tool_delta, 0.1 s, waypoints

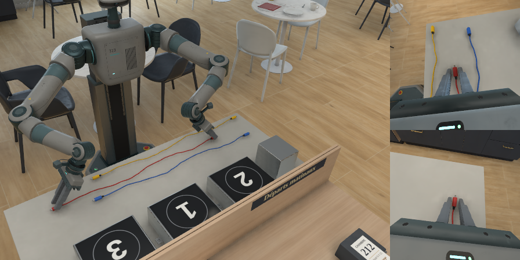R -522 1101 898, -47 82 -33, -58 0 81, 23. L 130 1102 1367, 47 82 34, 59 0 -81, 23. Base. Camera 1128, 2 62 79, 100 -3 0

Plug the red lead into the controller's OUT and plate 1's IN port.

R496499507500500500500 L496500507500500500500 B500500500
